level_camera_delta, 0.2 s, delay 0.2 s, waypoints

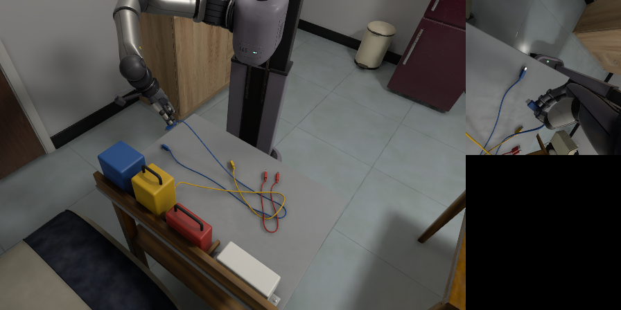R -146 661 735, 60 62 -51, -1 64 77, 3, tips 13 36 101, 20 52 107, 5 51 106, -8 34 56. Base. Camera 788, 5 73 68, 100 -7 0

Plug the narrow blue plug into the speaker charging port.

R490550490450469502497t501508497i499494498m500496499r500500500 B501501499
